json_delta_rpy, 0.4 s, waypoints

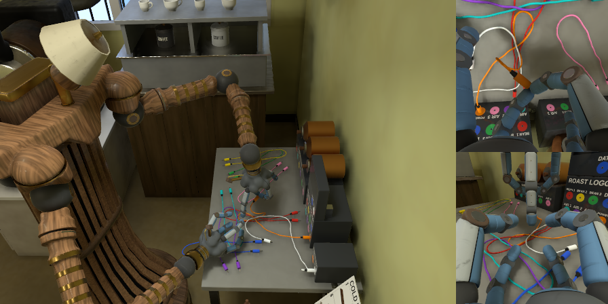R 577 103 98, 41 91 -3, 64 -31 -71, 68, tips 0 -44 179, 44 0 179, 0 43 179, -43 0 179. L 644 256 135, 9 19 -98, -91 41 -1, 0, tips 0 9 161, 115 0 178, 0 -8 161, -115 0 178. Base. Camera 921 -841 1328, -27 72 -64, 95 32 -5

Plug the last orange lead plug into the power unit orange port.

{"right": {"position": {"x": 24.2, "y": 49.7, "z": 8.8}, "rotation": {"roll": 2.4, "pitch": -1.3, "yaw": 1.6}, "grip": 0.28, "thumb": {"thumb_x": 0.0, "thumb_y": 6.6, "thumb_z": 0.0}, "index": {"index_x": -6.2, "index_y": 0.0, "index_z": 0.0}, "middle": {"middle_x": 0.0, "middle_y": -7.8, "middle_z": 0.1}, "ring": {"ring_x": 7.8, "ring_y": 0.0, "ring_z": 0.1}}, "left": {"position": {"x": 0.4, "y": 0.4, "z": -0.4}, "thumb": {"thumb_x": 0.0, "thumb_y": -9.1, "thumb_z": -7.6}, "index": {"index_x": -0.1, "index_y": 0.0, "index_z": 0.1}, "middle": {"middle_x": 0.0, "middle_y": 16.5, "middle_z": -14.6}, "ring": {"ring_x": 0.1, "ring_y": 0.0, "ring_z": 0.1}}, "base": {"forward": 0.1, "left": 0.0, "turn_left": 0.0}}
